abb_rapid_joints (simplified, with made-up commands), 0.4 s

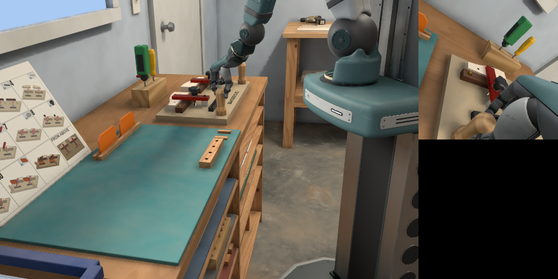R joints 61 20 139 -18 1, 291 -379 901, 2 -2 -100, 46 -89 3, 16, tips 15 25 125, 15 69 126, 7 45 69. Torso joints 635. Base. Camera 671 858 1284, -24 -89 -39, -96 27 -3
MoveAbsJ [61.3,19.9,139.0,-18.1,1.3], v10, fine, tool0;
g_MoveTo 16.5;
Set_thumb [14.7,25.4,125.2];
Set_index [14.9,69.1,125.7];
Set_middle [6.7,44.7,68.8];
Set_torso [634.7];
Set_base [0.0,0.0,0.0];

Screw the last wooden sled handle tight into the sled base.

MoveAbsJ [61.4,19.8,139.0,-17.9,1.3], v10, fine, tool0;
g_MoveTo 22.2;
Set_thumb [6.3,22.5,124.7];
Set_index [22.5,72.7,125.9];
Set_middle [6.6,44.7,68.1];
Set_base [0.1,0.0,0.0];
